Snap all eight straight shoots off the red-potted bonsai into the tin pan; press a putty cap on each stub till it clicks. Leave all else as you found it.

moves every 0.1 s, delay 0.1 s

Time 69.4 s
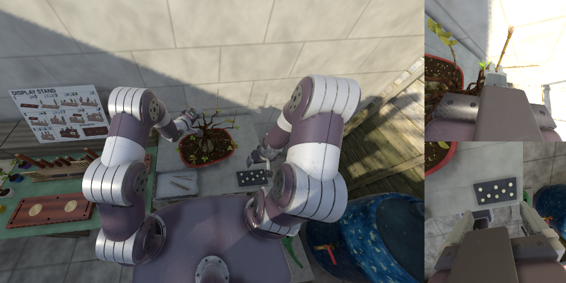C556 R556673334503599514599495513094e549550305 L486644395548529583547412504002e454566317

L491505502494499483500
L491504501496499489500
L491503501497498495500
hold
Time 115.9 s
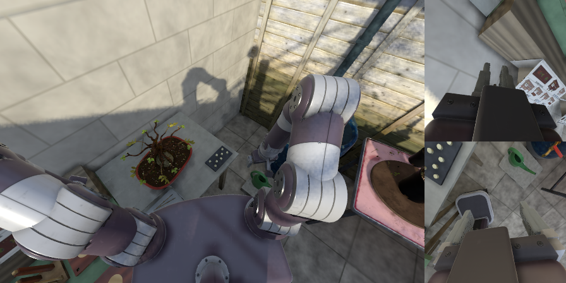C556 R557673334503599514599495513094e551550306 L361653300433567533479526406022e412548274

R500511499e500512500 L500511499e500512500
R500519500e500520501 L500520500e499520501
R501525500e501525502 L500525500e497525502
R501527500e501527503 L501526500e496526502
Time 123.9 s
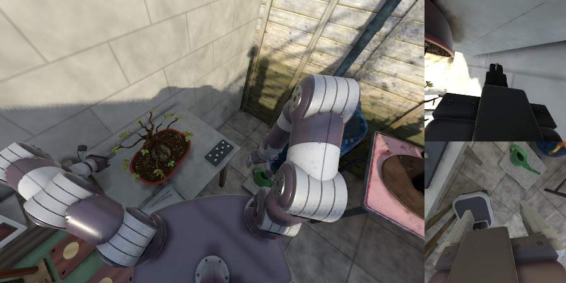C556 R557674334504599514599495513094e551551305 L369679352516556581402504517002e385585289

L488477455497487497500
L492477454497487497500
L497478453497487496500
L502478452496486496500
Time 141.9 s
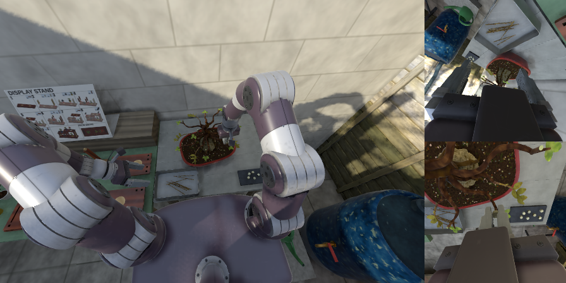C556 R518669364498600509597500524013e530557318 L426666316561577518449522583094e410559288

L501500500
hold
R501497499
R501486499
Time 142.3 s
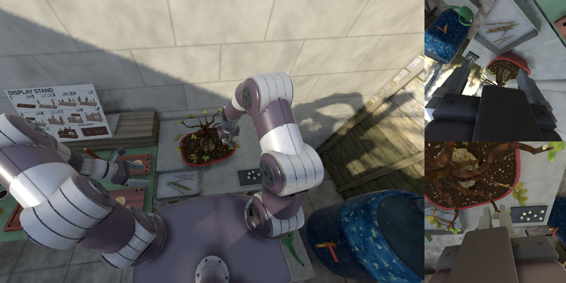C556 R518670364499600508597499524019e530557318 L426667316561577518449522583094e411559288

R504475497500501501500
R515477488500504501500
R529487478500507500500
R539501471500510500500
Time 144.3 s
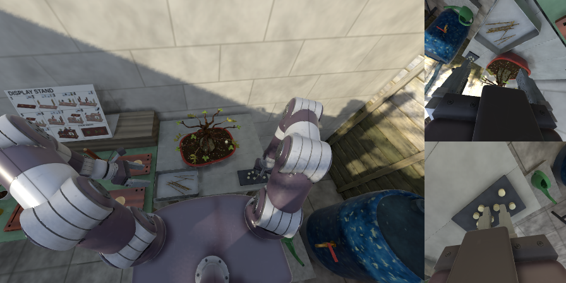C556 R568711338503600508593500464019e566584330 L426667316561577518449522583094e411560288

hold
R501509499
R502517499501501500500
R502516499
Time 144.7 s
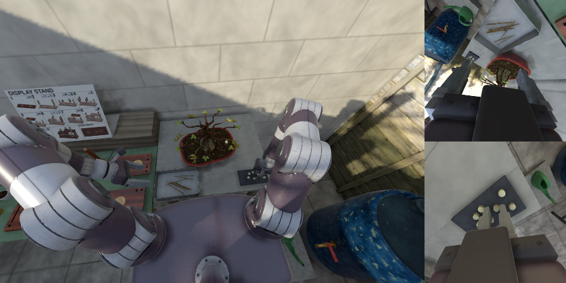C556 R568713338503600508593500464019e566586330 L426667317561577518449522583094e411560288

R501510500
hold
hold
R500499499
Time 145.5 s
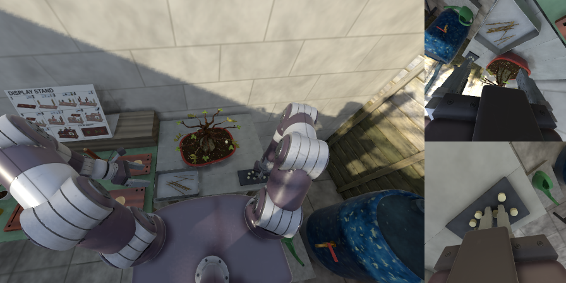C556 R569718338503600508593500463013e567591331 L426667317561577518449522583094e411560288

R500498499
R500490499
R498480500500499500500
R486469502500494500500
R471463503500488500500
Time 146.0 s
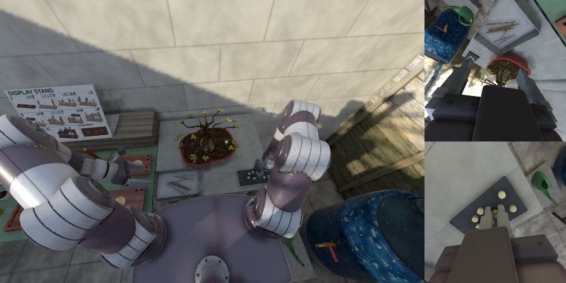C556 R568712338503600508594500465013e566587330 L426667316561577518449522583094e410560288

R460463505500484500500
R454466506499482500500
R453468507499481501500
R453468507500480501500
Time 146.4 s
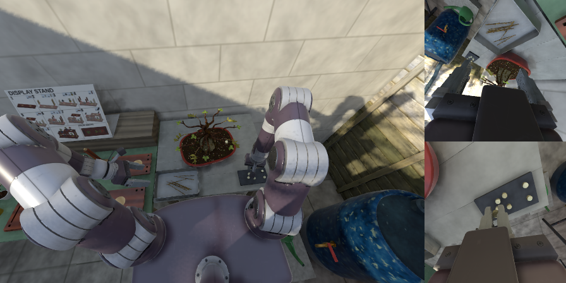C556 R551697340502600509599499487013e552573328 L426667317561577518449522583094e411560288

R453467507500480501500
R452467507500481500500
R451468508499482500500
R450469508499483500500
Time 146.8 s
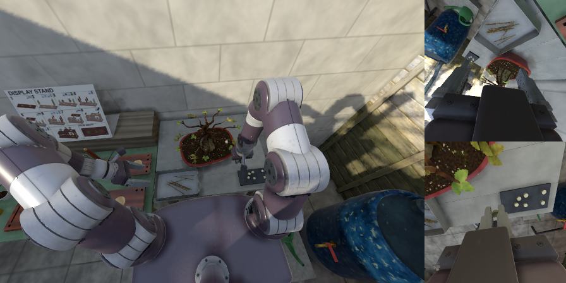C556 R532684344499600509599499514013e537561320 L426667316561577518449522583094e411560288

R449471509500483501500
R450471510500484501500
R450472511499485501500
R451473511499486501500
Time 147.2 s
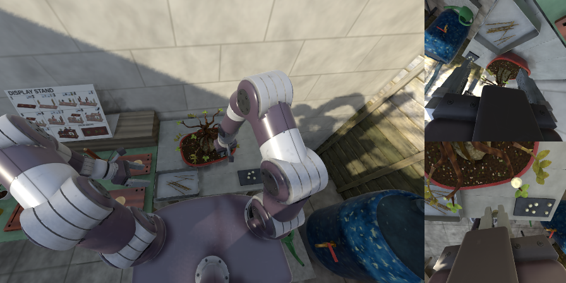C556 R511672348498600509593499537013e526554313 L426667317561577518449522583094e411560288

R452476511500487501500
R456480510500490501500
R472490506500494501500
R489499502
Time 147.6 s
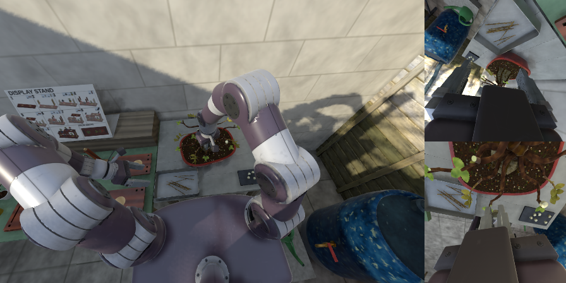C556 R492662352496600508586499552013e519552310 L426667317561577518449522583094e411560288

hold
hold
hold
hold
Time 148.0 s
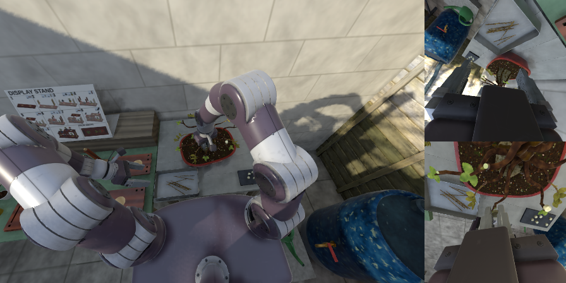C556 R491663352495600508585500552013e517553310 L426667316561577518449522583094e411559288

R500507498
R501513497
R502513498
R502509499
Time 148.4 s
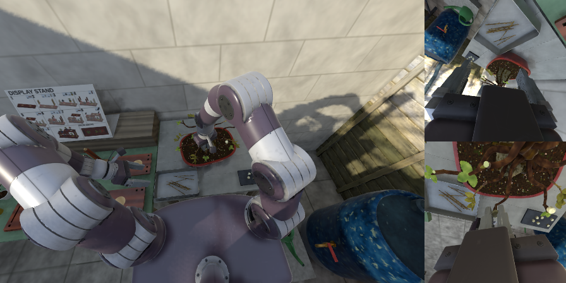C556 R491667352496600507585500552013e517554311 L426667317561577518449522583094e411560288

R501506499
R501504499
R501504499
R501504499
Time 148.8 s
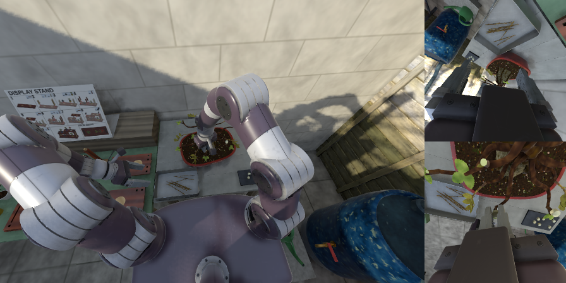C556 R491669352495600508585500552013e516556313 L426667316561577518449522583094e411560288

R501505499
R501505499
R501506499
hold
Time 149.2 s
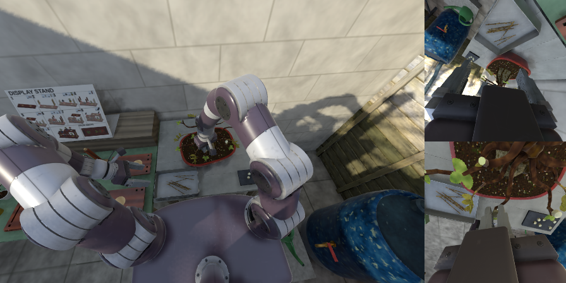C556 R491670352495600508585500552013e515557314 L426667317561577518449522583094e411560288

hold
R501503499
R501501499
R500499499
hold
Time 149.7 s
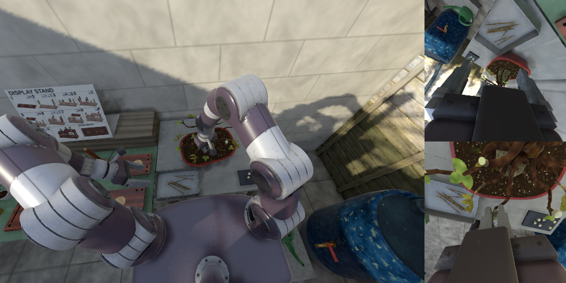C556 R491670352495600508585500552013e515557314 L426667317561577518449522583094e411560288

R500498500
hold
hold
R500501499
R500503499500499500510
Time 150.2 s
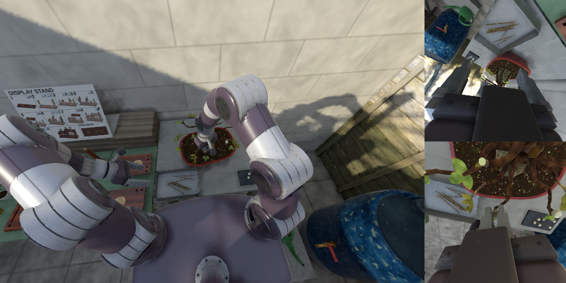C556 R491670352496600507585500552013e515557314 L426667317561577518449522583094e411560288

R500504499500499500506
hold
hold
R502496499
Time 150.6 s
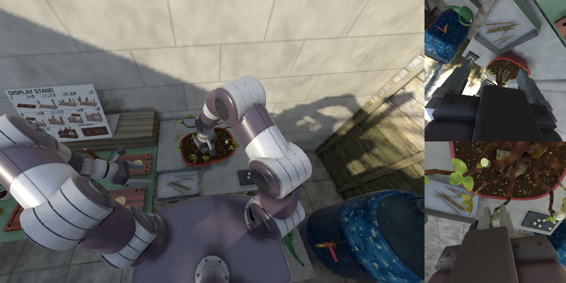C556 R491672352496600507585499553019e515558314 L426667316561577518449522583094e411560288

R502486499
R504476499500501500500
R518478495500504501500
R535487490500508501500
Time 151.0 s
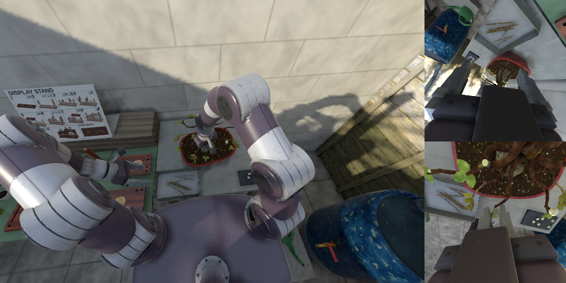C556 R491667352496600508585500553019e517554312 L426667316561577518449522583094e411559288

R547500486501511500500
R552509484501513500500
R553517484500515500500
R551522485500516500500
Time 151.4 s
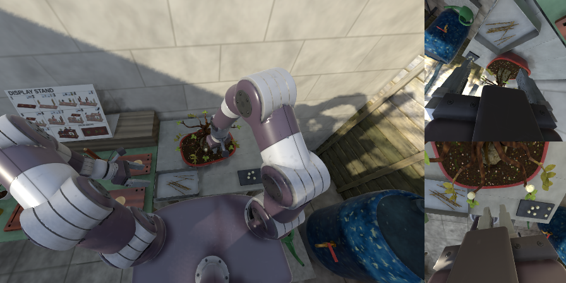C556 R508665347496599509592500540019e526550308 L426667317561577518449522583094e411560288

R549526485501516499500
R548528486501516499500
R546531486500517500500
R546534486500517500500
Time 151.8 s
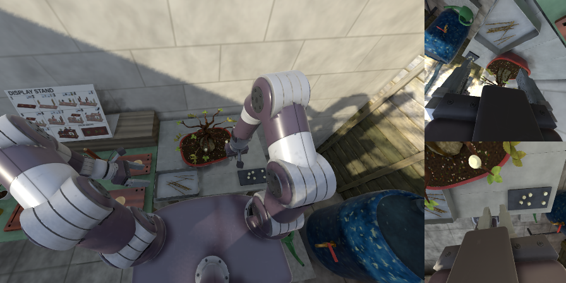C556 R528676342498599511598500518019e535553313 L426667317561577518449522583094e411560288

R545536488501517500500
R544537488501517500500
R542538488501518499500
R539539488501517499500
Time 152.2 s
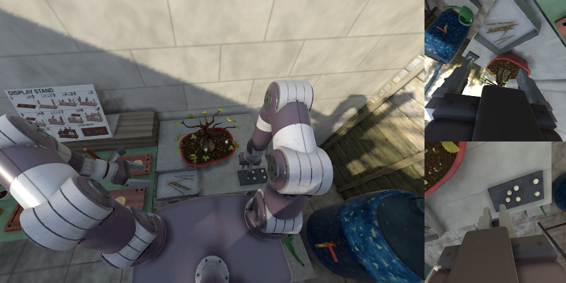C556 R546691337500599511600501494019e546565322 L426667316561577518449522583094e411560288

R534540489501515499500
R528538491501513499500
R517526494501508499500
R506512497
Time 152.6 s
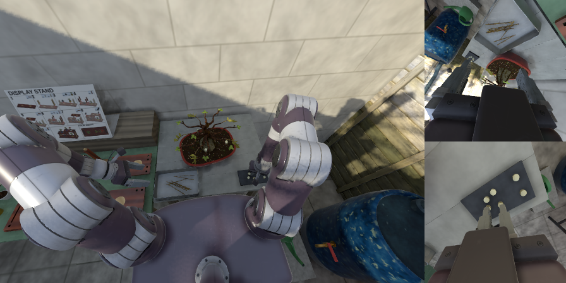C556 R560708333502599511596501473019e560581328 L426667316561577518449522583094e411560288

R500504498
hold
hold
R501499500
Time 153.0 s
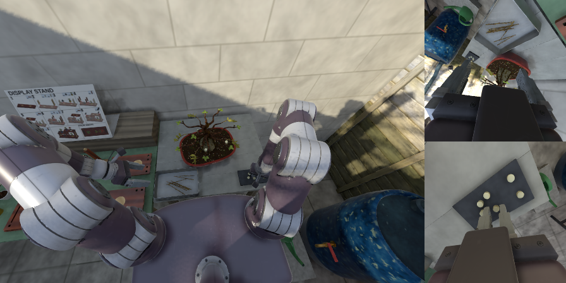C556 R562711333503599512595500470019e561585329 L426667316561577518449522583094e411560288

hold
hold
R500509499
R500517498
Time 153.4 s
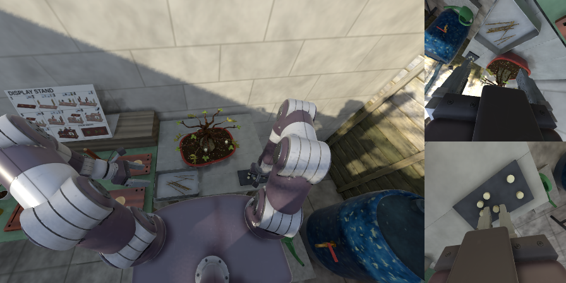C556 R562711333504599512595500470019e561585329 L426667317561577518449522583094e411560288

R500517498
R501510499
R501504499
R500501499
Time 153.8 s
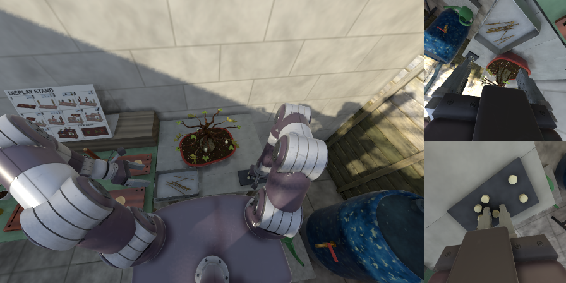C556 R562717333504599512596500470019e562591330 L426667316561577518449522583094e411560288

hold
R500499499500500500481
hold
hold
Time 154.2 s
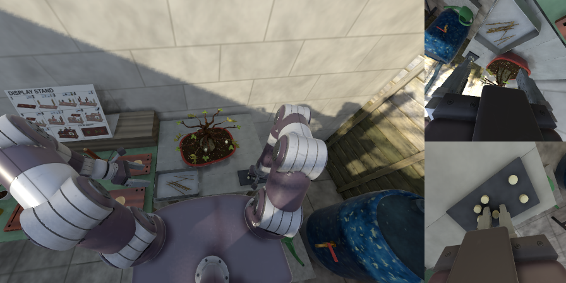C556 R562718333504599512596500470013e562591331 L426667317561577518449522583094e411560288

hold
R500498499
R500490499
R498480500
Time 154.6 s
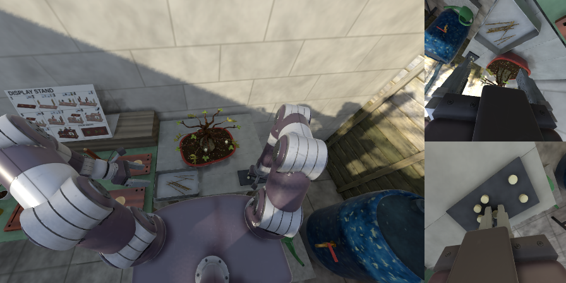C556 R562717333504599512596500470012e562591330 L426667316561577518449522583094e411560288

R489468503500495500500
R477461507500489500500
R468459510500485500500
R463461511499484500500
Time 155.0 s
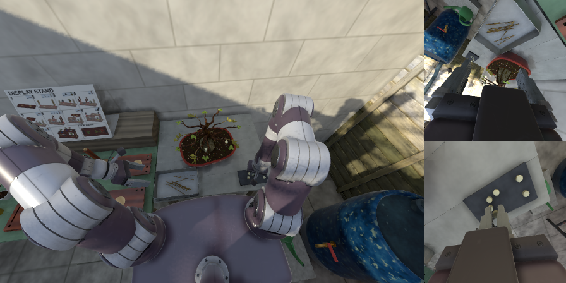C556 R555703335503599512598500480012e556579328 L426667316561577518449522583094e410560288

R462462512499483500500
R462463513500483501500
R463465513500484501500
R463466514500485501500
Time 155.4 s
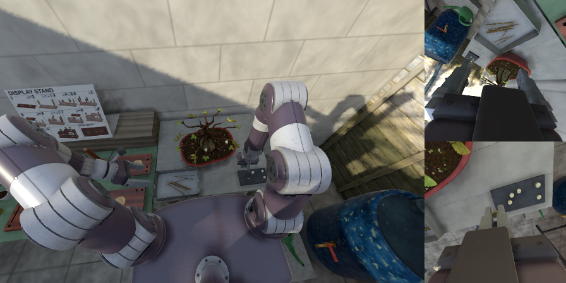C556 R540688340500599513600499504012e542564321 L426667317561577518449522583094e411560288

R462467515499486500500
R460466518499487500500
R459466519500487500500
R458467518500488501500
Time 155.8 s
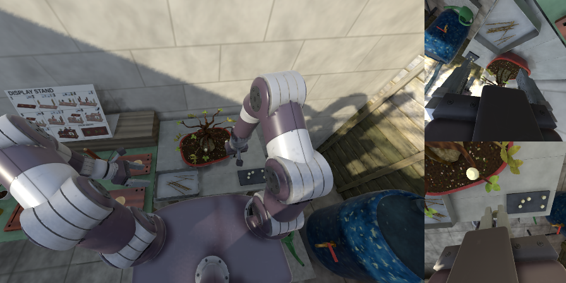C556 R524674347498599512597499523012e533554314 L426667317561577518449522583094e411560288

R459467520500489501500
R459468521500489501500
R459470523500490501500
R459471524500491500500
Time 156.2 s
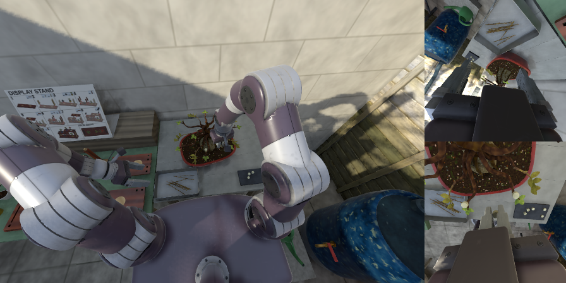C556 R507661355496599512592499538012e527549309 L426667317561577518449522583094e411560288

R459472524500492500500
R459472524500493501500
R460475524500494501500
R463479523500494501500
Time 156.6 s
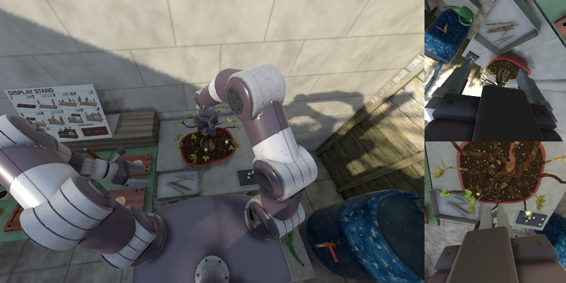C556 R490649365495599510588499548012e521550311 L426667316561577518449522583094e411560288

R476488515
R490497507
R499501501
hold
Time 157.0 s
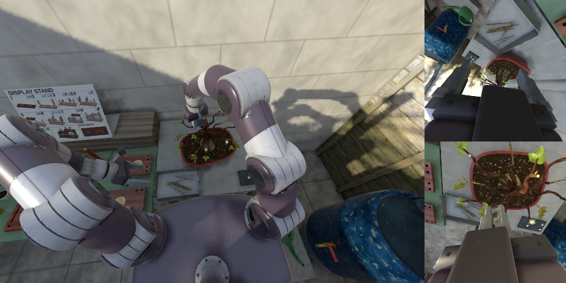C556 R481645370494599510586500552012e516553314 L426667316561577518449522583094e411559287

hold
hold
R501507498
R502513497
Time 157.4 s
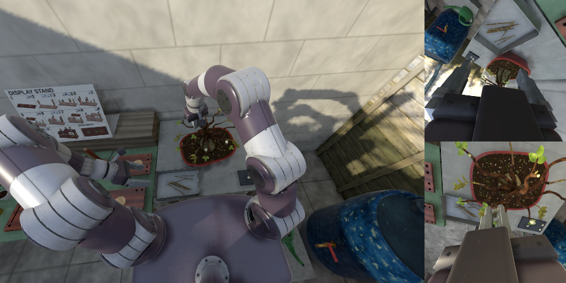C556 R481646371494599510586500552012e516553314 L426667316561577518449522583094e411560288

R502513498
R502508499
R501505499
R501504498
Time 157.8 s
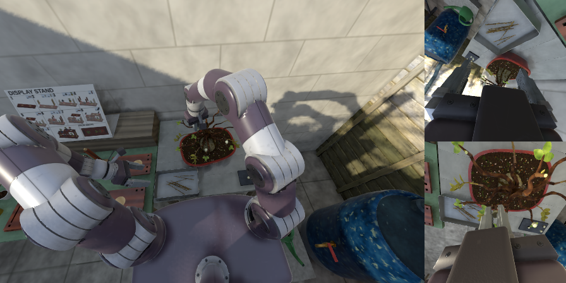C556 R481651370494599510586500552012e515555315 L426667316561577518449522583094e411559288

R501504499
R501504499
R501506499
R501507499
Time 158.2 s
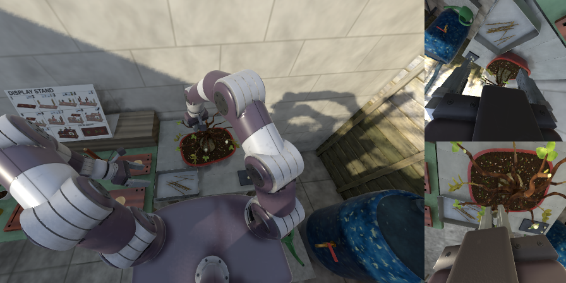C556 R481652370494599510586500552012e515556316 L426667316561577518449522583094e411560288

hold
hold
hold
R501504499
R501501499
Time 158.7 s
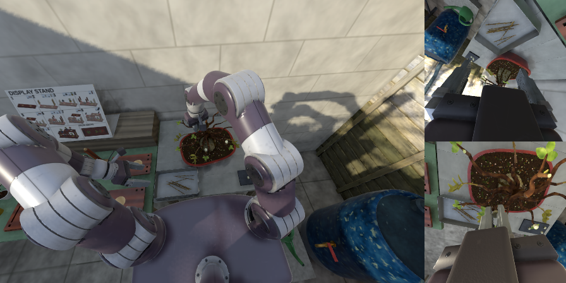C556 R481653371494599511586500552012e514556317 L426667317561577518449522583094e411560288

R501500499
R501499499
hold
R501498499
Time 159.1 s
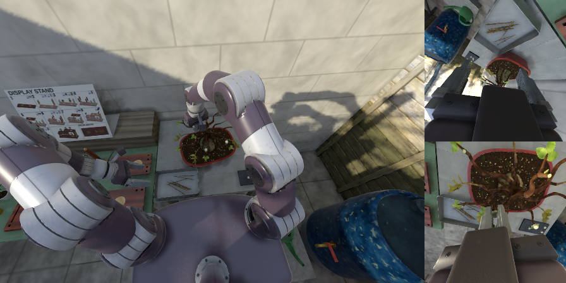C556 R481652370494599510586500552012e514556316 L426667316561577518449522583094e411560288

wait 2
R501501499
R501504499500499500510
R501504499500500500506
R501500500
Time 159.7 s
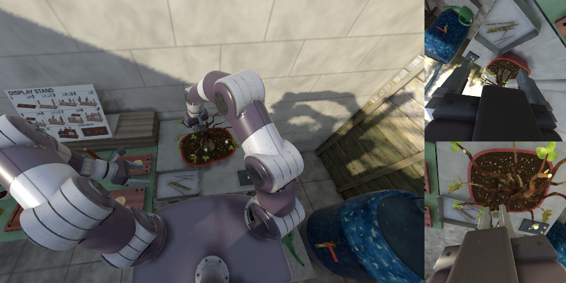C556 R481653370494599510585500552022e514556317 L426667316561577518449522583094e411559288

R501486499
R504475498
R518478492500502500500
R533489486500505500500
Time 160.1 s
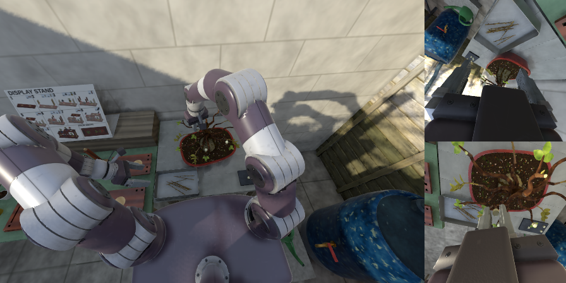C556 R481649370494599510586500552018e516554314 L426667316561577518449522583094e411559287

R544502483500508500500
R548510482499509500500
R549516481499510499500
R549520481499511499500
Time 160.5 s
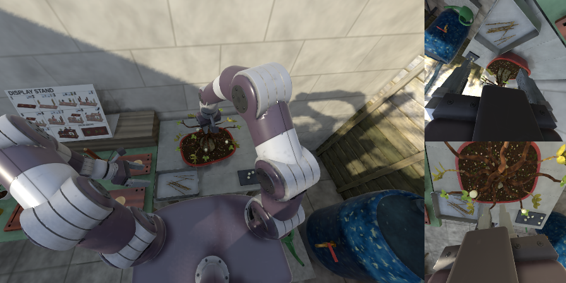C556 R497648364494599511590500543018e524548310 L426667316561577518449522583094e411560288

R548523482499512499500
R547525484499512499500e516500507 Le501500500
R546527485500512500500
R545530486500513500500
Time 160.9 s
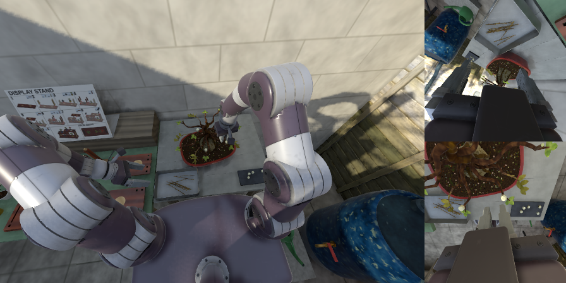C556 R516658358497599510596500528018e531548309 L426667317561577518449522583094e411560288

R544531487500514499500
R544532488500514499500
R543533488500514499500
R543533488499514499500
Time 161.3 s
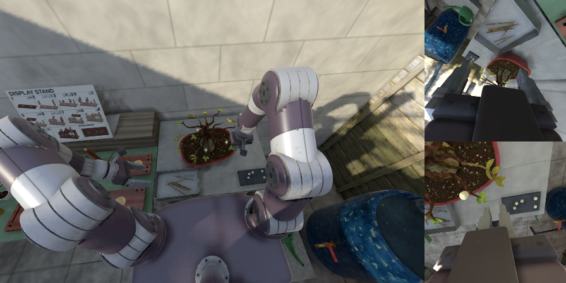C556 R534671353499599511600500509018e539553315 L426667317561577518449522583094e411560288

R542534489500515500500
R542535490500515500500
R541535489500515499500
R541535489500515499500
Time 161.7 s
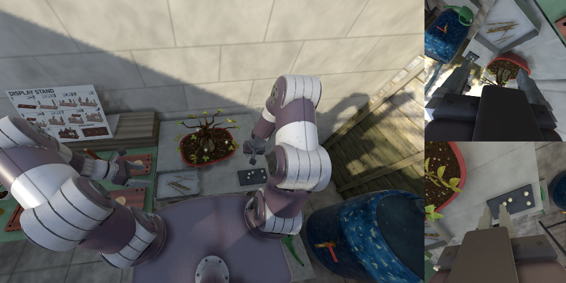C556 R551686349500600509599501488018e549562323 L426667316561577518449522583094e411560288

R542536490500515500500
R541537490500514500500
R536538491500513500500
R530535492501511500500
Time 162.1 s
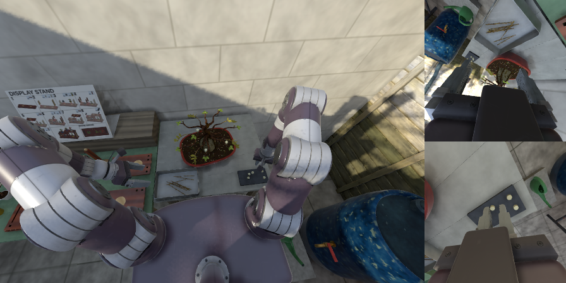C556 R568701345503600508595500468018e563575329 L426667316561577518449522583094e411560288

R518524495501506499500
R507512498
hold
hold
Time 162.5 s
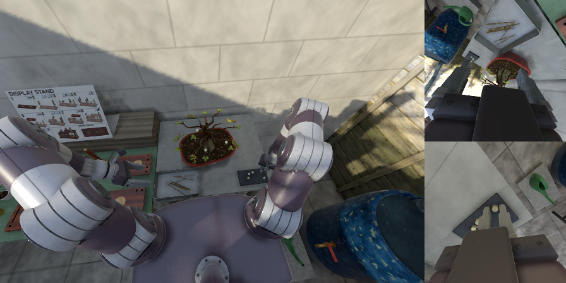C556 R576712344504600508591500459018e570585330 L426667316561577518449522583094e410560287

hold
hold
R499509499
R498518498
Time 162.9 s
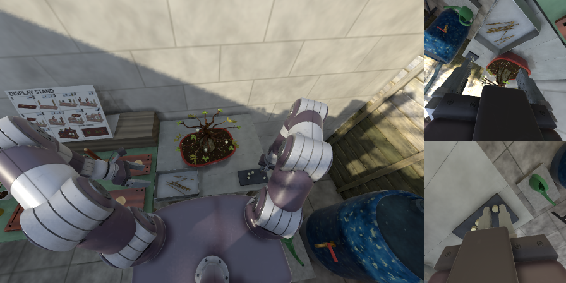C556 R576712344504600508591500459018e570586330 L426667316561577518449522583094e411560288

R498517498
R500510499
R500504499
R500501499
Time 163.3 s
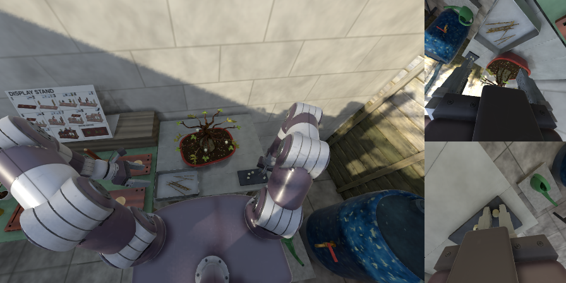C556 R575718343504600508591500459018e571592332 L426667316561577518449522583094e411560287

hold
R500499500500500500482
hold
hold
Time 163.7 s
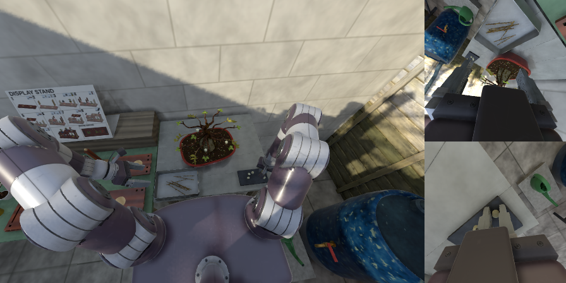C556 R575719344504600508591500459013e571592332 L426667316561577518449522583094e411560288

hold
R500498499
R500490499
R499480501
R493468507500497500500
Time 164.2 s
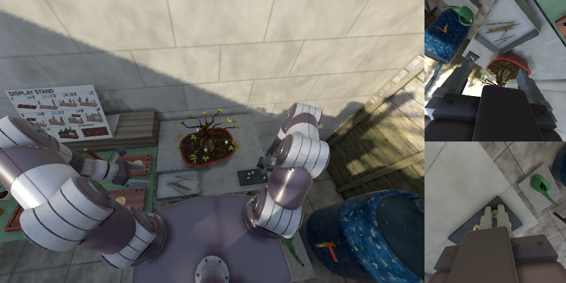C556 R575717344504600508591500459012e570591332 L426667316561577518449522583094e411560287

R485461515500493500500e483465500 Le501500500
R478460521499490501500e475465498
R475462524499489501500e473470494
R473463526499489500500
